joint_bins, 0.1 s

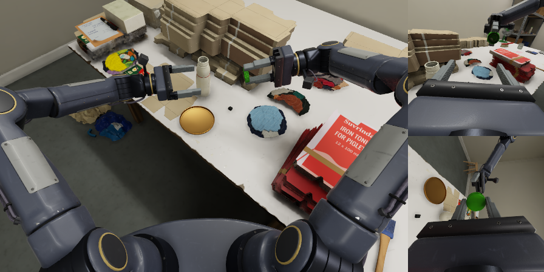R joints 26 43 17 75 43 81 -26, 547 -154 1011, 0 97 -24, 0 24 97, 43. L joints 28 59 38 85 50 49 54, 579 9 966, 18 -98 -5, -98 -18 1, 100. Torso joints 461. Camera 44 -3 1461, 54 -2 -84, -4 -100 0

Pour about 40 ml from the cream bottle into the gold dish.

124 129 123 116 118 132 135 87 127 134 126 121 131 120 126 232 128
